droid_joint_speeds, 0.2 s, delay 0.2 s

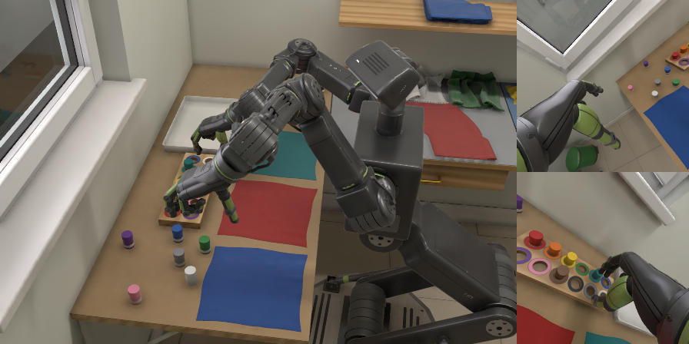R joints 104 33 -96 111 -124 78 -98, 526 -74 116, 15 1 -99, 99 3 15, 46, tips 15 16 125, 23 77 125, 7 77 125, -10 40 66, -22 39 59. L joints 146 -5 86 82 -109 -98 -79, 349 476 392, 0 0 -100, -100 0 0, 96, tips 15 12 123, 23 -106 124, 6 -106 125, -10 -40 66, -22 -39 60. Torso joints 222. Base. Camera 52 1250 1141, 19 -76 -62, -97 -23 -1

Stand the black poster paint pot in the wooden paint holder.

[0.13, 0.37, -0.13, 0.35, 0.03, 0.40, 0.44, 0.52, 0.000, 0.000, 0.000, 0.000, 0.000, 0.000, 0.000, 0.000, 0.000, 0.000, 0.000, 0.000, 0.000, 0.000, 0.000, 0.01, 0.01, 0.00, -0.02, 0.00, -0.01, 0.01, 0.00, 0.000, 0.000, 0.000, 0.000, 0.000, 0.000, 0.000, 0.000, 0.000, 0.000, 0.000, 0.000, 0.000, 0.000, 0.000, -0.006, 0.000, 0.000, 0.00]
